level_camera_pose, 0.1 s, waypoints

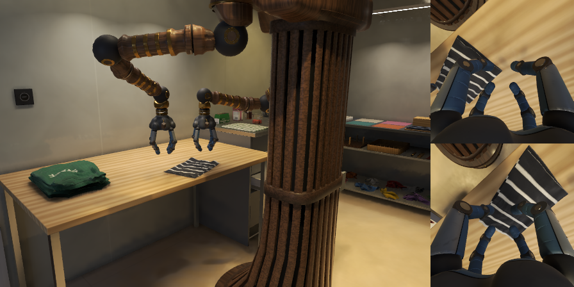R -58 392 1640, 0 100 1, -81 0 59, 56, tips 0 -38 178, 38 0 179, 0 38 179, -38 0 179. L -267 377 1516, 0 100 0, -52 0 -85, 58, tips 0 39 179, 38 0 179, 0 -39 179, -39 0 179. Base. Camera 1319, 0 22 98, 100 0 0
R485598660500600501419500559056t500500500i500500500m500500500r500500500 L433594629500600500448500415058t500500500i500500500m500500500r500500500 B500500500

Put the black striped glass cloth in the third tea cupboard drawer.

R483600655500600500427500568056i499500500r501500500 L431596630500600500438500422059m500500499
